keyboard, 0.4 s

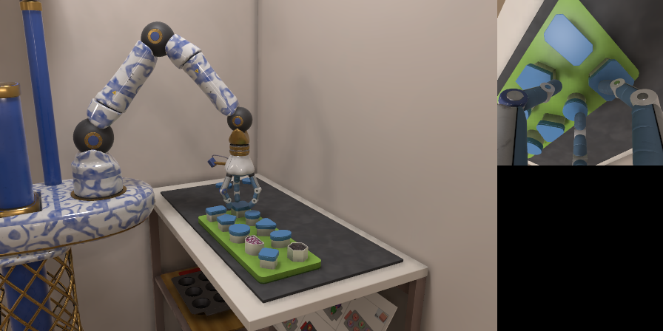R -29 454 1229, -1 100 -3, 76 3 64, 57, tips 0 -36 147, 31 18 146, -32 18 146. Base. Camera 542, 0 27 96, 100 0 0

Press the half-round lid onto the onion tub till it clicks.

> a18 w104 e19 x1
